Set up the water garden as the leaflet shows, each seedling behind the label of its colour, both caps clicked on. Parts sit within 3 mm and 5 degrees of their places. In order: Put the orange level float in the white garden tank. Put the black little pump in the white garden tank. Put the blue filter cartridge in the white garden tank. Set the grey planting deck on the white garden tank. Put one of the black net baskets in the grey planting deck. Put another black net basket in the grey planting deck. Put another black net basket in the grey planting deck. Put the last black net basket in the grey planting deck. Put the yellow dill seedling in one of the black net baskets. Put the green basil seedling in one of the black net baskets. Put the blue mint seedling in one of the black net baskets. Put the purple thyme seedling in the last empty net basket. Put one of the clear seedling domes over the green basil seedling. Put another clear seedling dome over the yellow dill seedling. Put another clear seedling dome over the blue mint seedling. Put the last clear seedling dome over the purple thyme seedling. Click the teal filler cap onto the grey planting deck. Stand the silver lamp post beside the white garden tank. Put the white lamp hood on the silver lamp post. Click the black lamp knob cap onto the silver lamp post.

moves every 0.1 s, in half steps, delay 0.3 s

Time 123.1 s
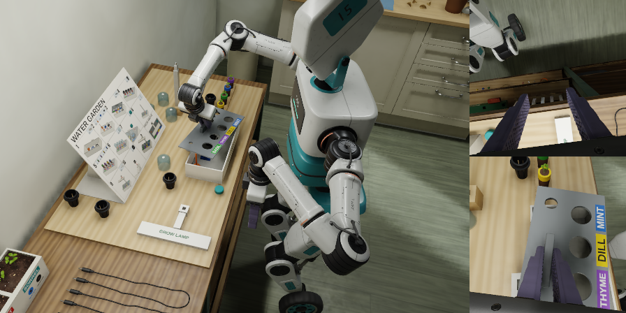C545 R492760552520587545591500459013e514682584 L532743431501600500477500403060e577698376

R503506505
R503506505
R504504501
R504504499
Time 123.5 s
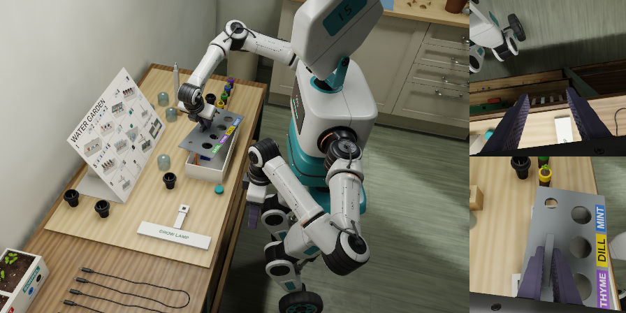C545 R492760552521587545591500459013e514682585 L532743431501600500477500403060e577698376

R502506499
R502506499
R503506497
R504506495
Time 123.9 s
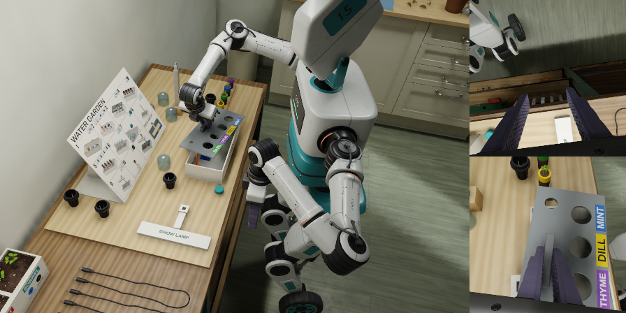C545 R492760553520587545591500459013e514681585 L532743431501600500477500403060e577698376

R502506494
hold
R499506496
hold
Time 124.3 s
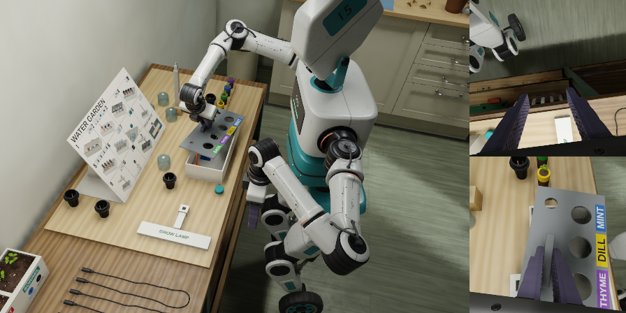C545 R493760552520587545591500459013e514681585 L532743431501600500477500403060e577698376

R497504497
R496506499
R496506499
R496506501
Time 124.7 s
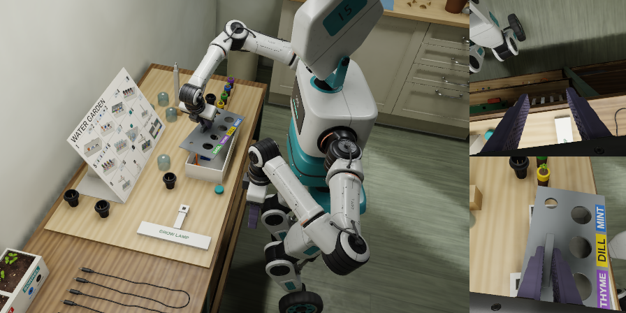C545 R492760552520587545591500459013e514681584 L532743431501600500477500403060e577698376

hold
R497504503
R497504503
R497506503
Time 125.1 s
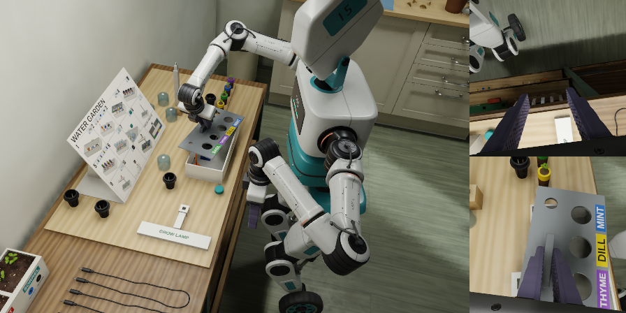C545 R492760552521587545591500459013e514682584 L532743431501600500477500403060e577698376

R499506504
R500506506
hold
R499504504
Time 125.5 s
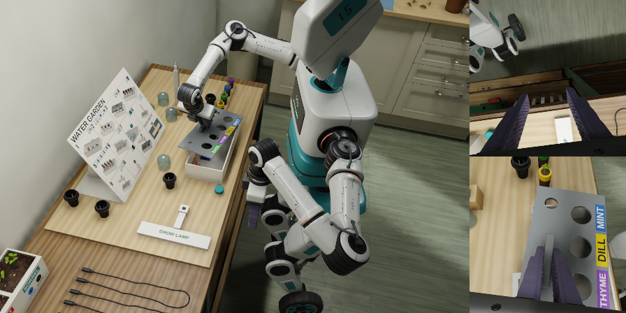C545 R491760552521587545591500459013e514682584 L532743431501600500477500403060e577698376

R501504502
hold
R503506503
hold
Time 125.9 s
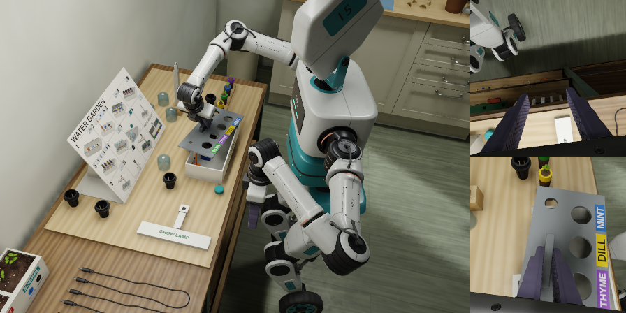C545 R491760553521587545591499459013e514682585 L532743431501600500477500403060e577698376

R501504502
R500504500500500500500
R500504500500498500500
R500506500
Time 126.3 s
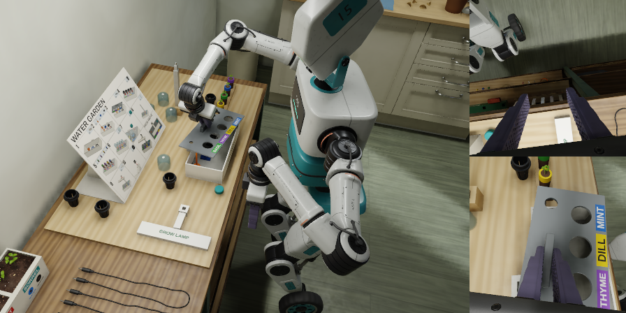C545 R492760553520587545591500459013e514682585 L532743431501600500477500403060e577698376

R500506500500498500500
hold
hold
R500504500
R502504501
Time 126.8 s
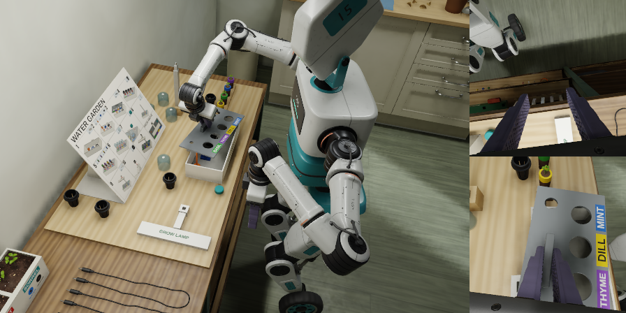C545 R492760553520587545592500460013e514681585 L532743431501600500477500403060e577698376

hold
R502506499
R503506497
R505504497
R505506497
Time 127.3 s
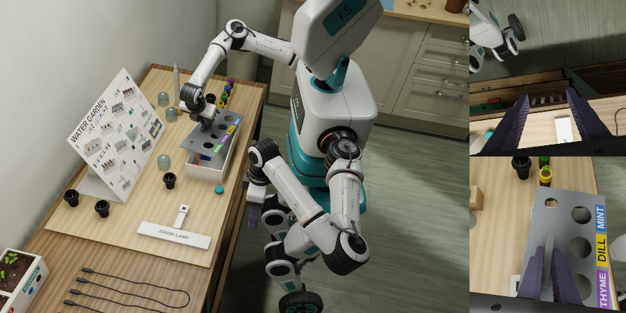C545 R492760553520587545592500460013e514681586 L532743431501600500477500403060e577698376

R501506496
R501504496
hold
R501506498
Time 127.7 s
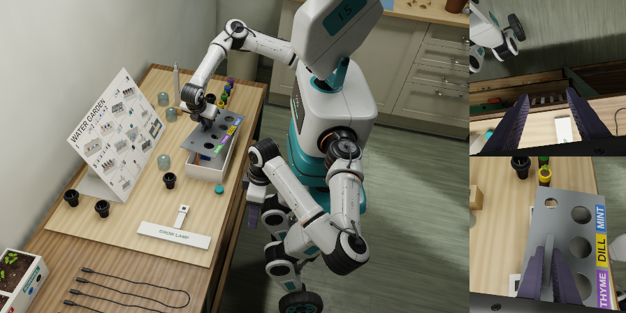C545 R493760552519587545592500461013e514681586 L532743431501600500477500403060e577698376

R499506496
R499504496
R499504498
R497506497
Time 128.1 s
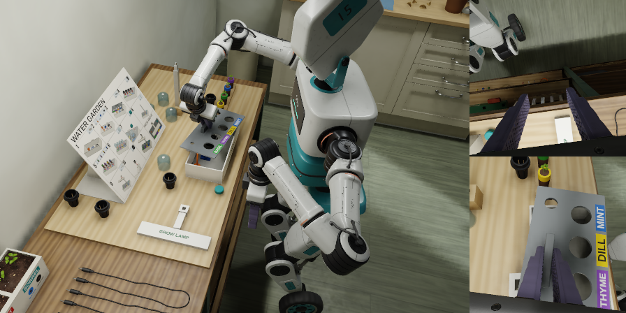C545 R493760552519587545592500460013e514681585 L532743431501600500477500403060e577698376

hold
R499504498
R496504499
R494504498
